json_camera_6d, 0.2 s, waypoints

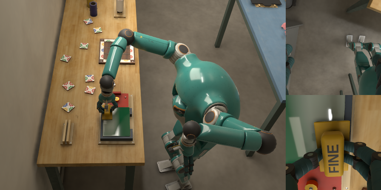R -201 85 1793, -8 64 76, -99 0 -10, 25, tips 0 -22 145, 12 21 146, -12 21 146. L 176 288 1439, -7 64 77, -31 -74 59, 126, tips 0 75 145, 12 -74 147, -12 -74 147. Base. Camera 1518, 7 -64 -77
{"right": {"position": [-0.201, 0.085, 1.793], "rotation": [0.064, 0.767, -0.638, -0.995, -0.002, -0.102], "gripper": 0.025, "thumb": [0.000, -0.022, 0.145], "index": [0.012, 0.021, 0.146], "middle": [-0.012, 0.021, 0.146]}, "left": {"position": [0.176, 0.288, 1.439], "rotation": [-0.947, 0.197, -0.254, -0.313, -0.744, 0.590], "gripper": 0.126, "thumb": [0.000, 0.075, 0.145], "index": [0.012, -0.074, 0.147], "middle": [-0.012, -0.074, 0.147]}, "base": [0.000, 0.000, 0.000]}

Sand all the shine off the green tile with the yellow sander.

{"right": {"position": [-0.197, 0.144, 1.755], "rotation": [0.064, 0.772, -0.632, -0.995, 0.003, -0.097], "gripper": 0.010, "thumb": [0.000, 0.005, 0.132], "index": [0.012, 0.000, 0.138], "middle": [-0.012, -0.002, 0.138]}, "left": {"position": [0.175, 0.291, 1.439], "rotation": [-0.947, 0.199, -0.252, -0.313, -0.745, 0.589], "gripper": 0.126, "thumb": [0.000, 0.075, 0.145], "index": [0.012, -0.074, 0.147], "middle": [-0.012, -0.074, 0.147]}, "base": [0.000, 0.000, 0.001]}
